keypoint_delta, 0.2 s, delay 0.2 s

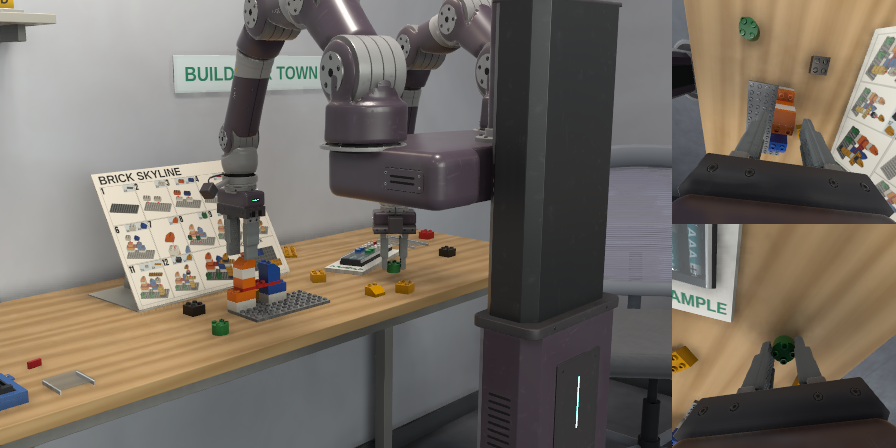R 129 441 1792, 0 100 0, 100 0 1, 30. L -188 357 1561, 0 100 0, -69 0 73, 47. Base. Camera 1261, 0 19 98, 100 1 0

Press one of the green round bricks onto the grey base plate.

R462472430530501501470500501 L437497440500500500501500501 B500500500
